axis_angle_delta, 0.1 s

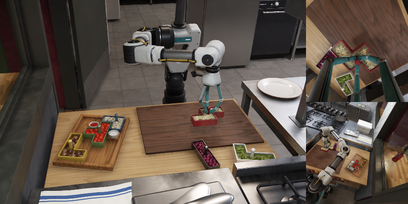R 609 16 924, 0 1 -100, -42 91 1, 8, tips 0 -10 198, 9 6 199, -9 5 199. Base. Camera 1754 -418 1683, -85 13 -51, 15 99 0

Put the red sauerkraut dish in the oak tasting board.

position: 0.6 -8.8 0.2; rotation: 0.01 0.00 1.00 12.5; gripper: 2.1; thumb: 0.0 1.8 -0.7; index: -2.7 -1.5 -1.4; middle: 2.8 -1.5 -1.4
base: 0.0 0.0 0.0
